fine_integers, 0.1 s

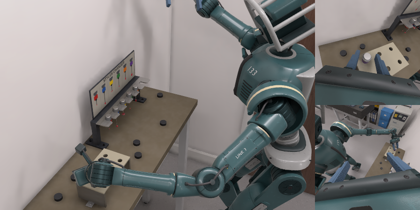R 377 -80 532, -21 77 -61, 89 41 21, 110. L 641 372 117, 49 -60 -63, -77 -64 1, 44. Base. Camera 285 1154 982, 12 -80 -59, -99 -15 1
37744,-8034,53153,-11697,-20529,-8290,11000,64106,37177,11712,23007,-10752,10968,4425,0,0,0

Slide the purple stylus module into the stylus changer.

37745,-8031,53152,-11696,-20528,-8289,11000,64201,37144,11638,23013,-10757,10975,4425,-1,3,0
